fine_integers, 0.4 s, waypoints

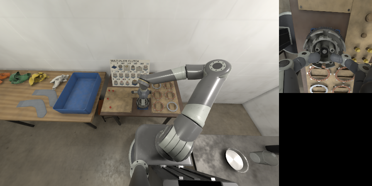R 441 137 93, 0 0 -100, 100 1 0, 23, tips 0 -25 158, 30 125 157, 0 22 160, -30 116 165. Camera 10 158 874, 55 1 -84, 3 -100 0
44137,13714,9291,-22148,-22261,-53,2323,0,-2463,15792,3034,12453,15688,0,2190,16012,-3034,11557,16471

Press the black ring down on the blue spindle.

44113,13698,7659,-22151,-22252,-58,2291,0,-2449,15798,3034,12457,15664,0,2168,15990,-3034,12114,15968
